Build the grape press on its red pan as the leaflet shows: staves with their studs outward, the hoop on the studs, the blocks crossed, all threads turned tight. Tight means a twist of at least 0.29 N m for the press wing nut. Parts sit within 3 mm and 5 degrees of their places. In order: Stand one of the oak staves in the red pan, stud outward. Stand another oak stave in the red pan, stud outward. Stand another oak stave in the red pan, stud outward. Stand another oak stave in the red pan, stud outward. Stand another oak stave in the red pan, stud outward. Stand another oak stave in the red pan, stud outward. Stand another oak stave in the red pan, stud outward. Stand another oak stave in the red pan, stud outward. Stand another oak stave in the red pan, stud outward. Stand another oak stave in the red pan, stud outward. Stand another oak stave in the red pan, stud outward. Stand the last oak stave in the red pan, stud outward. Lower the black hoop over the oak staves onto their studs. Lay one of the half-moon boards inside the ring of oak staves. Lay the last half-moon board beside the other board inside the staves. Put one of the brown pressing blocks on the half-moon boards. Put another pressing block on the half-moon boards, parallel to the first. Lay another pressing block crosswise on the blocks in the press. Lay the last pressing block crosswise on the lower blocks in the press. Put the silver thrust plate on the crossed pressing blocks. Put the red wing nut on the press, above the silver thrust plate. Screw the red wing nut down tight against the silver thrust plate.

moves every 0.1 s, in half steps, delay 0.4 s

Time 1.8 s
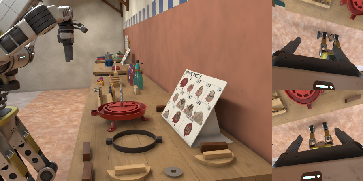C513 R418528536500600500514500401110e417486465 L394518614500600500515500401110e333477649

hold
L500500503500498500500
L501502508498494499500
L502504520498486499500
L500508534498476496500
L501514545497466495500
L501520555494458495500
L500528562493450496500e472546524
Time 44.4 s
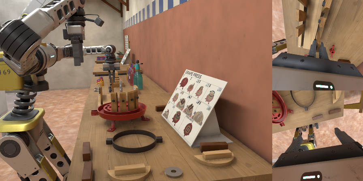C513 R447526464500600500513500401110e426504403 L457575638501600500598499518011e386523652

L505488379500482500500
L503486378500482500500
L503486378497482500500
L505488379497480500500
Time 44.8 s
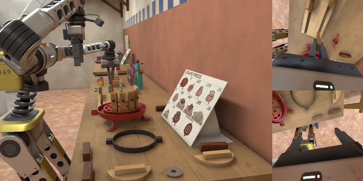C513 R447526463500600500513500401110e426504403 L458569617500600500596499527011e395523651

L505488379500480500500
L506486377500482500500e590482432
L506488377498482499500
L503492380498482499500
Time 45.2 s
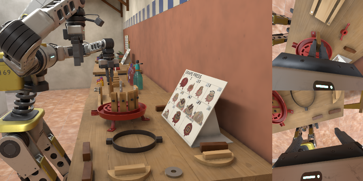C513 R448526464500600500513500401110e426504403 L459566591500600501592500540011e412521645

L503500390498482499500
L503510406500484500500
L503520434500490500500
L501526462498494499500
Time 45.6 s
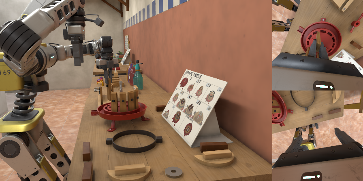C513 R447526463500600500513500401110e426504403 L460563561500600501584499554011e432518630

L501524483
L499516494
L500508500
hold
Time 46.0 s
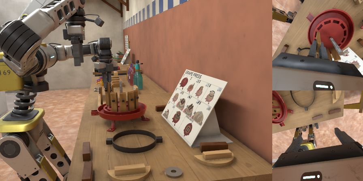C513 R448526463500600500513500401110e426504403 L461566544500600501579499561011e444518614

hold
hold
L500510500499500502500
L500522500
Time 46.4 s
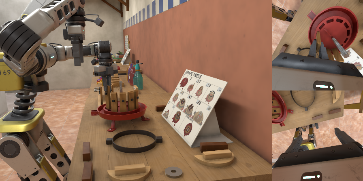C513 R447526464500600500513500401110e426504403 L461569542501600500578499562011e445520612

L500530500500500503500
L500532500
L500526500
L499516502
L499508502
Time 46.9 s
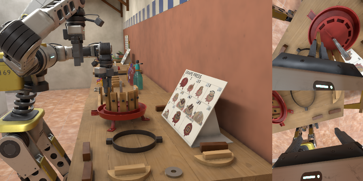C513 R447526464500600500513500401110e426504403 L461571542500600500578500562011e445521613

hold
hold
L500500500500500500515
hold
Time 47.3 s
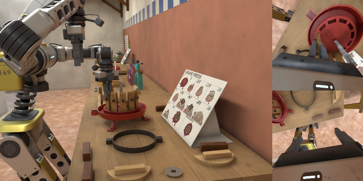C513 R448526463500600500513500401110e426504403 L461577542499600500578501562011e445524613

L500500500
hold
L500498500
L500488500
